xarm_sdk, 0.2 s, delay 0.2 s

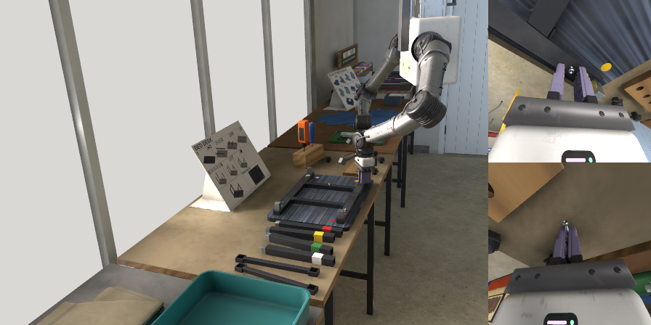R 263 -88 12, 0 0 -100, 78 -63 0, 2. L 316 330 48, 1 0 -100, 19 -98 0, 20. Base. Camera 565 2135 754, 13 -94 -32, -99 -11 -8
right.set_servo_cartesian([263.1, -88.5, 12.0, 180.0, 0.0, 50.9])
right.set_gripper_position(21)
left.set_servo_cartesian([316.3, 330.0, 48.1, 179.9, -0.5, 10.9])
left.set_gripper_position(177)
base.move(0.0, 0.0, 0.0)

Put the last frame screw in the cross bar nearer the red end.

right.set_servo_cartesian([280.4, -39.7, 52.1, 181.7, -7.5, 54.4])
right.set_gripper_position(3)
left.set_servo_cartesian([330.2, 308.4, 90.7, 169.3, 7.5, 14.0])
base.move(0.0, 0.1, 0.0)
